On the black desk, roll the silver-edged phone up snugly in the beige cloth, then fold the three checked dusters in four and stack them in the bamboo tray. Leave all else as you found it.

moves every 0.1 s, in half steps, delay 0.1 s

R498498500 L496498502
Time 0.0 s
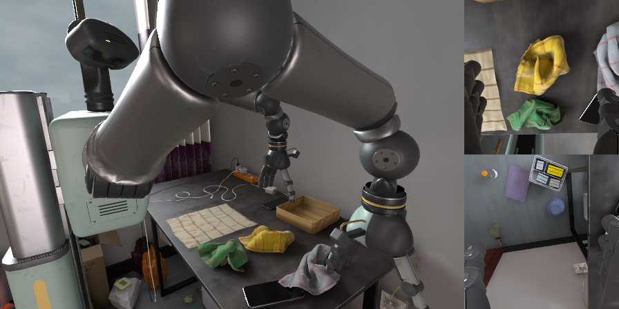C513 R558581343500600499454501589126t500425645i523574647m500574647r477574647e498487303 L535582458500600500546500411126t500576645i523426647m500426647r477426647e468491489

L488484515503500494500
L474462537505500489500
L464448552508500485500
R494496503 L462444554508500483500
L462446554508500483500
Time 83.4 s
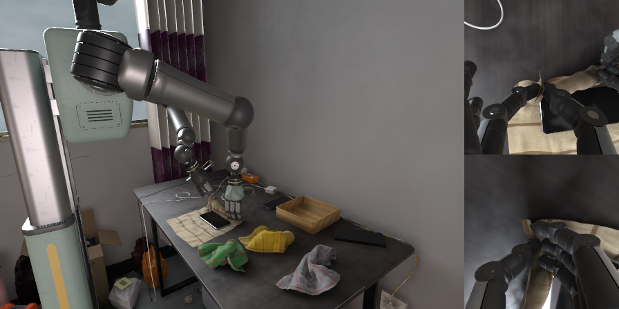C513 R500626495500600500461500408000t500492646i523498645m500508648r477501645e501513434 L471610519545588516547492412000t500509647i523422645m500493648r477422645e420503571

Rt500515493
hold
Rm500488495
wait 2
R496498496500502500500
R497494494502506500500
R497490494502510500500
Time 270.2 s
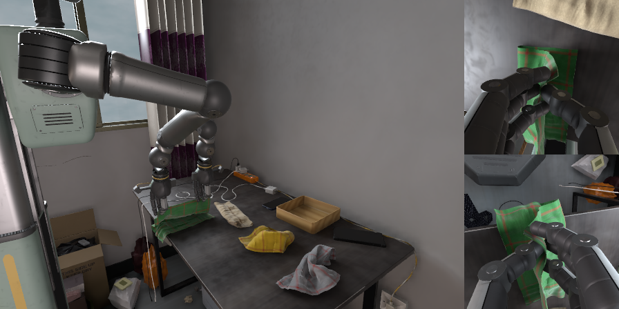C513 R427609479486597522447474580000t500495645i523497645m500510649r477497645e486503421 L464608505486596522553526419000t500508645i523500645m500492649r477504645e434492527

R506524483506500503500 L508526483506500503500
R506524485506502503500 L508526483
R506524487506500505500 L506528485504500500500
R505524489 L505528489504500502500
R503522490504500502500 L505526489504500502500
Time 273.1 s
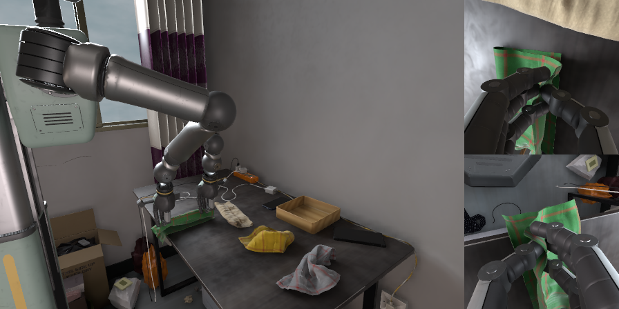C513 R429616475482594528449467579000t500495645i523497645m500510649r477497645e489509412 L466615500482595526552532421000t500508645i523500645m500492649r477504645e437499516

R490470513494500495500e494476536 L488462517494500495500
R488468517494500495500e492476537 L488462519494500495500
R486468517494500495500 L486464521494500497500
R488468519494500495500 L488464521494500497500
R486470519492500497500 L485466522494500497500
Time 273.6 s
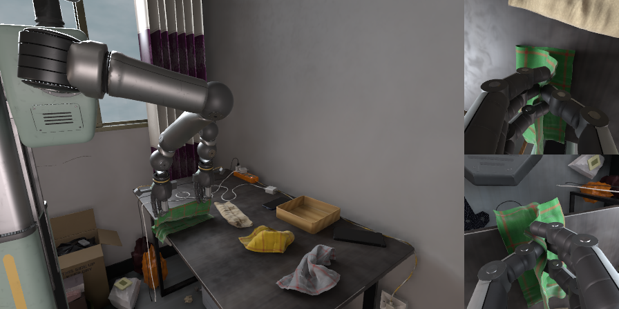C513 R426608480485596523447473581000t500495645i523497645m500510649r477497645e486502421 L463606505486597521553526419000t500508645i523500645m500492649r477504645e433490529

R486470519492500497500 L483466524494500497500
R484470520494500495500 L483466524496500498500
R481472522494500495500 L483468524496500498500
R481474524494500495500 L481470526494500495500
R481478528494500497500 L479476528494500495500
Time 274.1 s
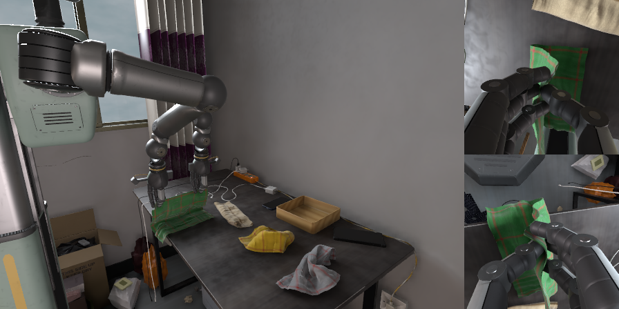C513 R422601486489598517447480582000t500495645i523497645m500510649r477497645e481498432 L459597512489598517554520418000t500508645i523500645m500492649r477504645e426483541

R479482530494500497500 L478480532494500497500
R477488530494500495500 L478488534494500497500
R476490532496500496500e469490541 L478492534494500497500
R476492534496500498500e467494539 L478492534496500498500
R478496532496500498500e468496535 L478494534496500498500
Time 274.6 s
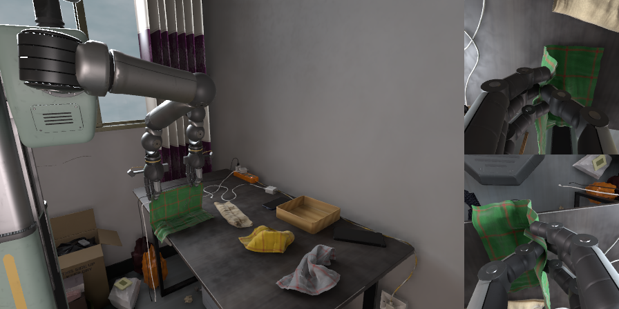C513 R416597496492599512446486583000t500495645i523497645m500510649r477497645e473496443 L452594522492599511554514417000t500508645i523500645m500492649r477504645e415479553

R481500528 L481500530
R483504522 L483506526
R486510517 L488512517
R491516511 L491516511
R493516505e494510503 L493516507502500500500e493522505
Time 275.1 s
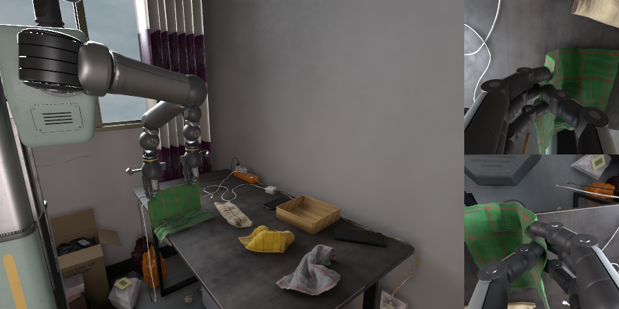C513 R412600501492599511446486583000t500495645i523497645m500510649r477497645e467497448 L449597528492599510554513417000t500508645i523500645m500492649r477504645e410480557

R494512503502500500500e496522498 L493514505e493526505
R496508504e499528492 L496510504e497518506
R498506502e501524492 L498506502
hold
hold
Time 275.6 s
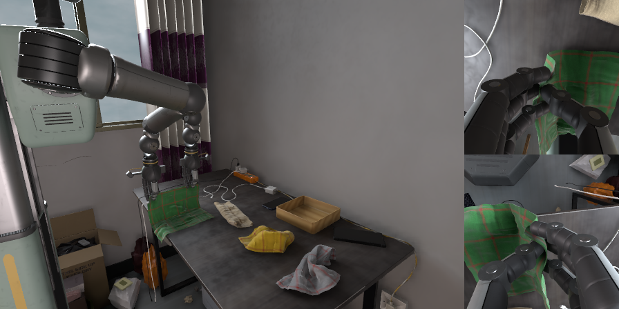C513 R412603502492599512446486583000t500495645i523497645m500510649r477497645e466502448 L448600529492599511554513417000t500508645i523500645m500492649r477504645e408484558

hold
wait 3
R498500496 L500498496
R499500494
hold
hold
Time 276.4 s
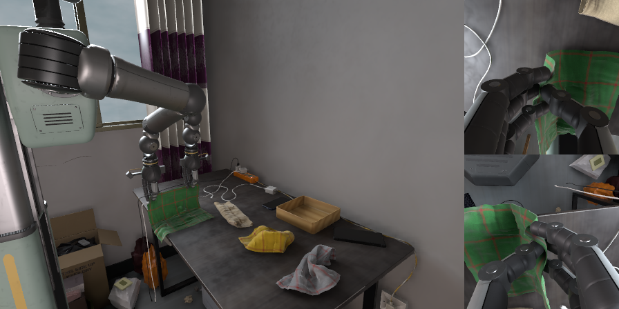C513 R412603502492599512446486583000t500495645i523497645m500510649r477497645e466502447 L448600529492599511554513417000t500508645i523500645m500492649r477504645e408484558

hold
R499498494 L501500494502500500500
R501498490502500500500 L503500492
R506500487 L505498489502500500500
R508500483502500502500 L506498485504500500500
R510500479504500502500 L508502481504500502500
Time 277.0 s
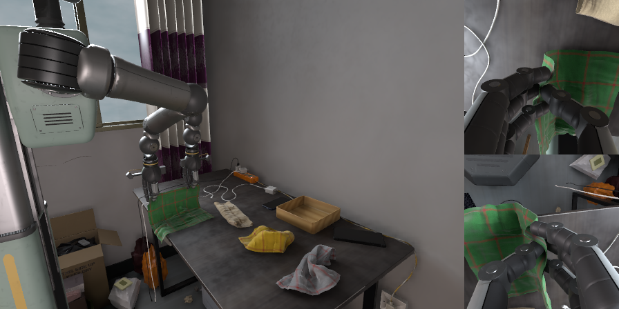C513 R413603500491599513446485583000t500495645i523497645m500510649r477497645e468503445 L449600527492599513554515417000t500508645i523500645m500492649r477505645e411484556

R513502475504500502500 L511504477504500502500
R514504469504500502500 L513504473506498503500
R516504468506500503500 L513504471506500503500
R516506468506500503500 L516506468506500503500
R518508468506500505500 L518506468506500503500
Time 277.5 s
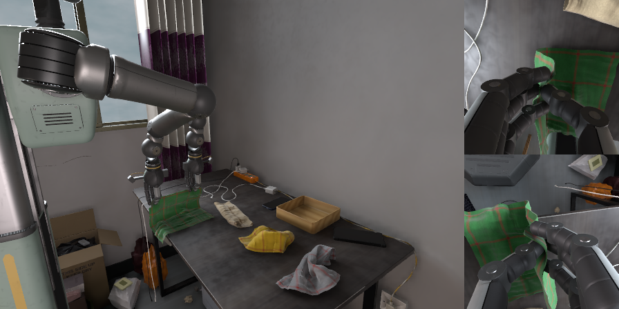C513 R417604493489598517446480582000t500495645i523497645m500510649r477497645e476504437 L453602520489598517554520418000t500508645i523500645m500492649r477505645e419487548

R516508470 L518508468506500503500
R515508472504500502500 L518510468506500503500
R515510472506500503500e524500463 L516510470
R515510472506500503500e523504460 L515512472504500502500
R515512474504500502500e520506462 L515514472506500503500
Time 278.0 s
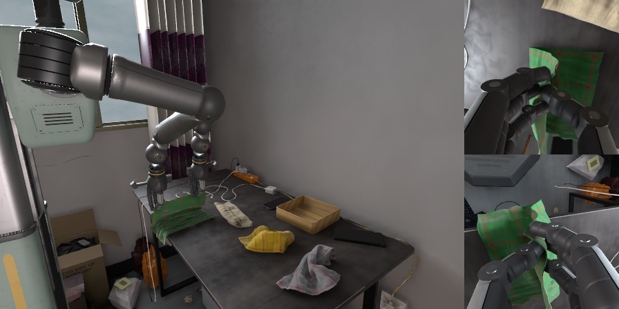C513 R422607485486597521447475581000t500495645i523497645m500510649r477497645e483506426 L458605513486597521553525419000t500508645i523500645m500492649r477505645e427491538

R513516475504500502500 L515516472
R513518475504500502500 L513520475504500502500
R511518475504500502500 L511522477504500502500
R511518477504500502500 L511524477504500500500
R510520481504500502500 L510524479504500500500
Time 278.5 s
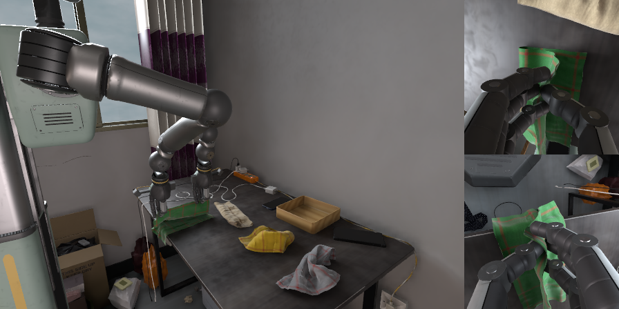C513 R426612479484596525447470580000t500495645i523497645m500510649r477497645e486509417 L462611506484596525553529421000t500508645i523500645m500492649r477505645e433496528

R510522481504500502500 L510526479504500502500
R510522483504500502500 L510526481504500502500
R508524485504500502500 L510526483
R506524485504500502500 L510526483504502500500
R506522487e502508482 L506526487
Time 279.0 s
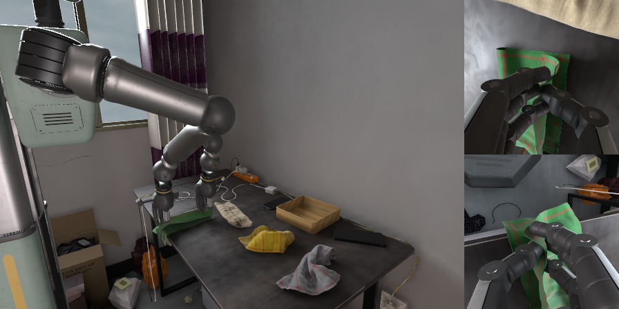C513 R428619474481594528448467579000t500495645i523497645m500510649r477497645e488513409 L465618501482594528552533421000t500508645i523500645m500492649r477505645e436503517

R505520489502500500500e501506488 L505522489502500500500
R503518492e501506490 L503518492
R503514494 L503516494
R501510494 L500512496
R500508496 L498508498
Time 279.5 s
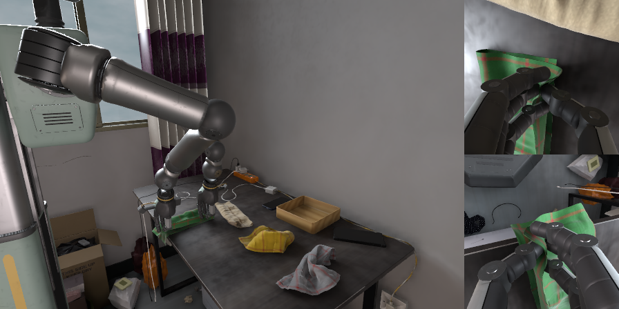C513 R430623472481594528448466578000t500495645i523497645m500510649r477497645e488515407 L467624499481594529552534422000t500508645i523500645m500492649r477505645e436507511

L500502498
L500500498500500500500
hold
hold
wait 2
L496498502
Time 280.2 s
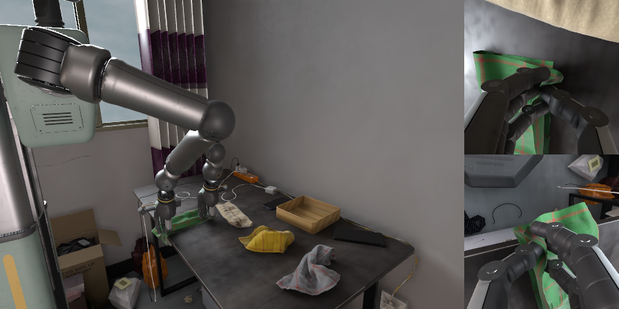C513 R430624472481594528448466578000t500495645i523497645m500510649r477497645e488515406 L467624499481594529552534422000t500508645i523500645m500492649r477505645e437508510

R498500502
hold
hold
R498498500
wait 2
R498494500 L498494502
R498488502 L496486504
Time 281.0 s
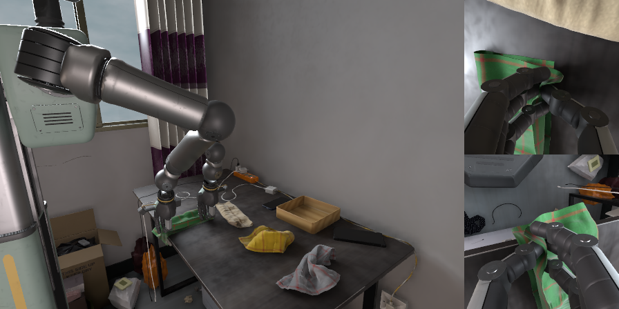C513 R430624472481594528448466578000t500495645i523497645m500510649r477497645e488515407 L467624499481594529552534422000t500508645i523500645m500492649r477505645e436508511

R496484504 L495480506
R493478505498502500500 L493474507498500500500
R493472507498502498500 L491468509
R493468509498500498500 L490464513498500498500
R488466513496500498500 L488460517496500498500
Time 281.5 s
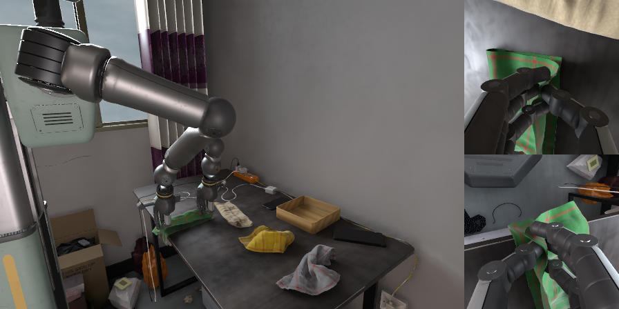C513 R429618474482594528448467579000t500495645i523497645m500510649r477497645e488512409 L465618501482594528552533421000t500508645i523500645m500492649r477505645e436502518

R486464517494500497500e496476538 L486458521494500497500
R484464520494500495500e493474545 L483460522494500497500
R483466522494500495500 L483462524494500495500
R481466524494500497500 L481462526494500495500
R481466526494500497500 L481464526494500497500
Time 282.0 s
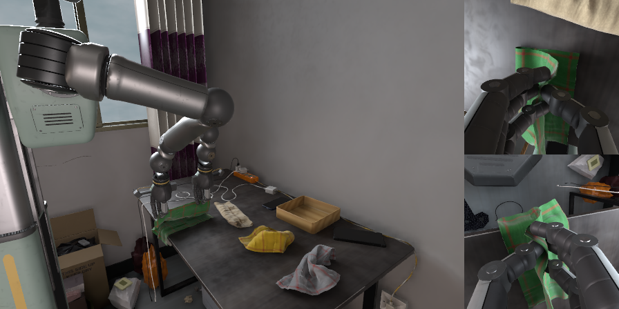C513 R426609479485596524448472580000t500495645i523497645m500510649r477497645e486506420 L462607506485596523553527420000t500508645i523500645m500492649r477505645e431493532

R479468528494500495500 L481466530494500497500
R479472528493500495500 L478470532494500497500
R476476532493500495500 L476474534494500497500
R474482533494500495500 L474480535494500497500
R474486535494500495500 L474486537494500495500
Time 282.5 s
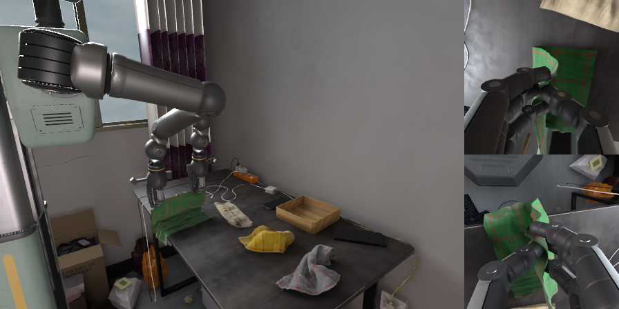C513 R420602487489598518446479582000t500495645i523497645m500510649r477497645e479502433 L456600515488598518554521418000t500508645i523500645m500492649r477505645e422487546

R476492536494500497500 L474492537494500495500e461484542
R476496534496500498500 L476496537496500498500
R479500528496500498500 L478500532496500498500
R484506520 L483508522
R488512513 L488512513
